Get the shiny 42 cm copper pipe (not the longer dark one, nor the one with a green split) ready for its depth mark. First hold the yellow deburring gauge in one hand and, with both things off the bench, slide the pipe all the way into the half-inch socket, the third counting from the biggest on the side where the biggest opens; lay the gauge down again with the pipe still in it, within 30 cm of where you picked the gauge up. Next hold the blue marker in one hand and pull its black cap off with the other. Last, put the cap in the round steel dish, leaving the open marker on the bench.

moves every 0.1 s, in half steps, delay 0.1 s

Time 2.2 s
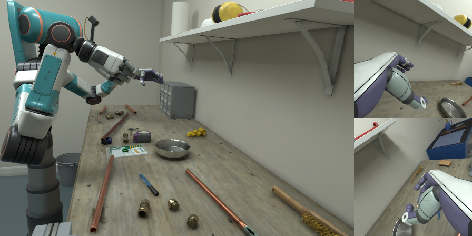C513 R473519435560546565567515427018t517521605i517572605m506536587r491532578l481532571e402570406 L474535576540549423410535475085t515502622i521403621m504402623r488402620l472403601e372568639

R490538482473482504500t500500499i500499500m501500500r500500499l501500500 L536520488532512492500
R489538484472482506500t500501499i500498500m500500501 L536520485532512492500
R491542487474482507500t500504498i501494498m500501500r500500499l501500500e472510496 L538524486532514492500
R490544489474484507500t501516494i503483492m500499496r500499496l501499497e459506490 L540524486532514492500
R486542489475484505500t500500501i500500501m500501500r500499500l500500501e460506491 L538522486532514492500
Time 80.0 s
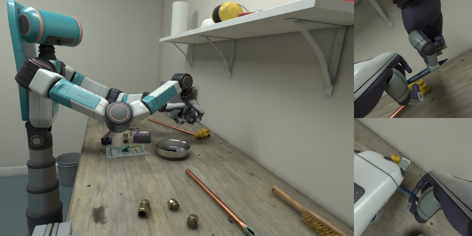C513 R524577528481598505593517532000t518538605i519556603m507532570r492529564l483531556e452560471 L521577542559581505424558470015t517476604i517428606m507466581r492470575l482469567e418564593

L495494497m500499503r500499502l500499502
L489488498m500499503l500499501
L488482500l500499501
R499498497 L486480503m499499502
R492500478 L484478506
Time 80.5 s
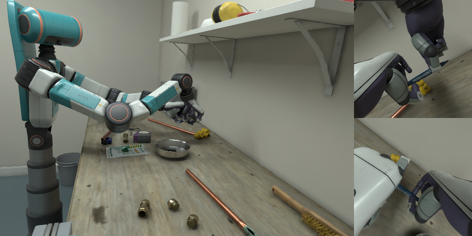C513 R524577528481598505593517532000t518538605i519556603m507532570r492529564l483531556e452560470 L519574542559580504424558470015t517476604i517428606m507464585r492468579l482468570e418563595

R486504455501498498500 L480476509
R478506431501496498500 L478474512m500500501
R473508413502496497500 L479476517
R471510405502496497500 L480476520e494490527
R470510402502496497500 L480476520e494488527
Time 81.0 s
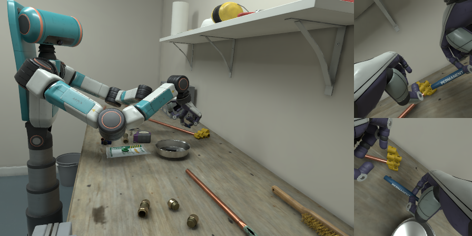C513 R519579511483598506593514534000t518538605i519556603m507532570r492529564l483531556e446567452 L514568545559580504424558470015t517475604i517428606m506464587r492468579l482468570e416562601

R469508401502496497500 L483478520
R469508401501494498500 L484480521
R470508402501494498500t503526475i506476478 L486484515
R470508402504496498500 L488486511
R468508403504496498500 L490488508
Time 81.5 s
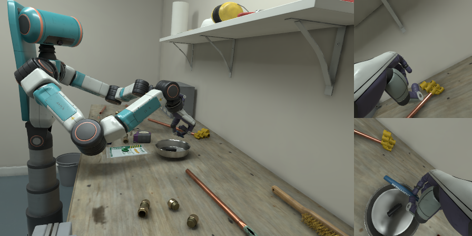C513 R511582484486599507592510539000t518538604i519556603m507532570r492529564l483531556e432570430 L510563551559581504424557470015t517475604i517428606m506464587r492468579l482468570e414560606

R470510402502496497500 L493492507
R471510401502496497500 L498496503
R469510401501496498500
R469508401501496498500
R470508402502496497500
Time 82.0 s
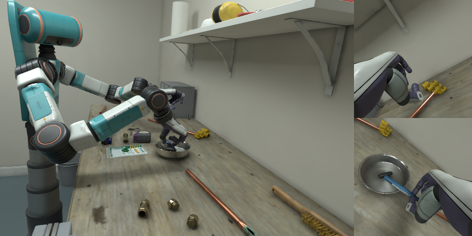C513 R502585456489599509590506543000t518538604i519556603m507532570r492529564l483531556e415568412 L509561552559581504424558470015t517475604i517428606m506464587r492468579l482468570e414560607

R472510403502494497500
R471510405502494497500
R471510405502496497500
R471512405501496498500
R473518416501496498500
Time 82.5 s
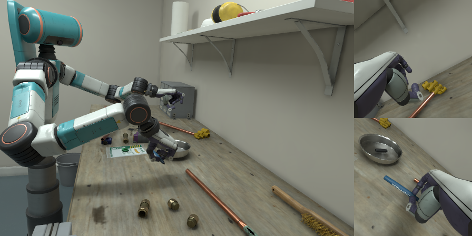C513 R494587429493599511588501547000t518538604i519556603m507532570r492529564l483531556e401567404 L509561552559581504424558470015t517475604i517428606m506464587r492468579l482468570e414560607

R479526434
R487532458500498500500
R494534480
R497534493
R498530499
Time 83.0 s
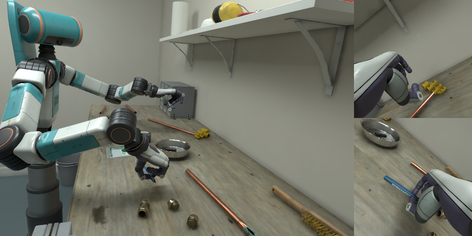C513 R490595416493599512587500549000t518538604i519556603m507532570r492529564l483531556e396571404 L509562552559581504424558470015t517475604i517428606m506464587r492468579l482468570e414560607

R500526500i506477479
R500522500
R500512500
hold
hold
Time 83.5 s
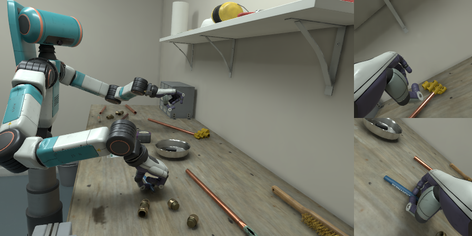C513 R490601416493599512587500549000t518538604i519556603m507532570r492529564l483531556e396572405 L509562552559581504424558470015t517475604i517428606m506464587r492468579l482468570e414560607

R499500502t503523483i505481486
R499502502t501508495i502493496
Rt500499500i500501500r500500501
R498500499r500500499
Rr500500499
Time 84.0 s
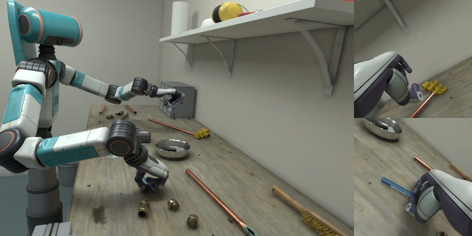C513 R490601416493599512587500549000t518536605i520558604m507532570r492528565l483531556e396573405 L509562552559581504424558470015t517475604i517428606m506464587r492468579l482468570e414560607

R498498499t500499500i499500500r500500499
R498486499t500497500i499502500
R501468498t499492499i499507501m500500504r500500503l500499504 L502500501
R506444499t500490500i499510501m500501507r500499505l499500505 L501500503
R504428498t500492500i499509501m500503512r499501509l500500509
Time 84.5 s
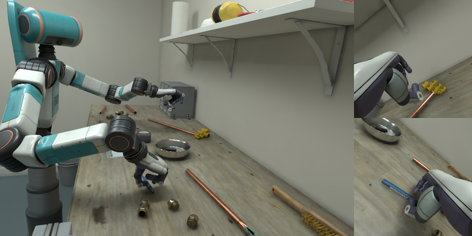C513 R490595416493599512587500549004t517529604i518564605m507532573r493528567l483531559e397570404 L509562552559581505424558470015t517475604i517428606m506464587r492468579l482468570e414560607

R502420497t500496500r499501506l500500505
R500420496r499502507l500501509
R500432496m500501503r499502505
R500454496m500501503
R499478497
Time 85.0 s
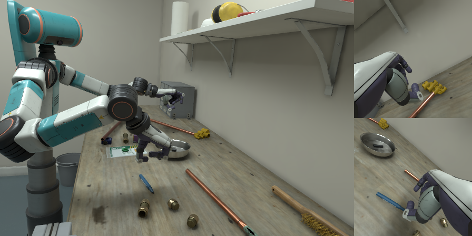C513 R491576415493599512587500549012t518526604i518569605m507535583r491531578l482531569e401561401 L509562552559581504424558470015t517475604i517428606m506464587r492468579l482468570e414560607

R498492499m500501503l500501502 L500498500
hold
hold
hold
R500500500
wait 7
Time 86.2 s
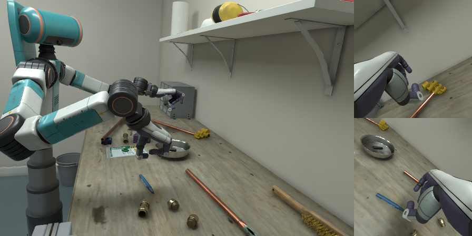C513 R491575414493599512587500549012t518526604i518569605m507536586r491531578l482532570e401561401 L509561552559581504424558470015t517475604i517428606m506464587r492468579l482468570e414560607

hold
hold
hold
hold
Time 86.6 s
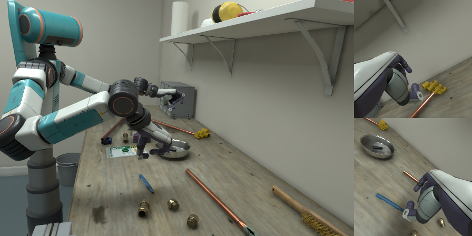C513 R491575415493599512587500549012t518526604i518569605m507536586r491531578l482532570e401561401 L509561552559581505424558470015t517475604i517428606m506464587r492468579l482468570e413560607

R500500500 L500500500
R498500499 L501500498
hold
hold
hold
hold
R501498503
hold
R500498500
done
